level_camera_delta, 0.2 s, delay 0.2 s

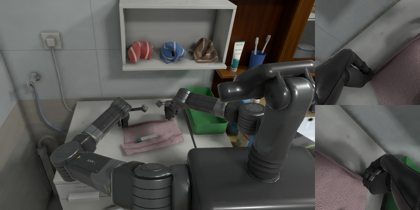R 83 758 960, -1 100 4, -27 -4 96, 0, tips 15 44 122, 21 58 125, 4 57 125, -12 54 121, -28 56 109. L -136 758 897, -1 100 6, 15 6 -99, 0, tips 14 -43 124, 22 -47 124, 4 -56 125, -13 -49 122, -28 -51 110. Base. Camera 786, 2 58 82, 100 -3 0

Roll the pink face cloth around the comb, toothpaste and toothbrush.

R499506504500500500523t500484503i501508500m500509500r500511500l501512500 L500506504500500500523t501516500i500482501m500491500r500484499l500484500 B500500500
